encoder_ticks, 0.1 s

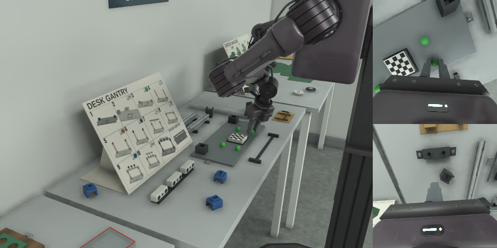R joints 77 80 -102 92 -65 -3 -78, 401 -474 871, 0 0 -100, -1 100 0, 0. L joints 50 -5 -97 85 -68 -55 139, 301 -158 808, 27 -15 -95, -50 -87 0, 19. Torso joints 796. Base. Camera -75 1174 1399, 42 -82 -39, -89 -46 2
2924,2954,890,3096,1307,2011,1156,0,2616,1990,940,3016,1280,1427,3632,19,796,0,0,2048

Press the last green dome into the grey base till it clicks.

2924,2954,890,3096,1307,2011,1156,0,2616,1989,940,3016,1279,1426,3633,34,796,0,0,2048
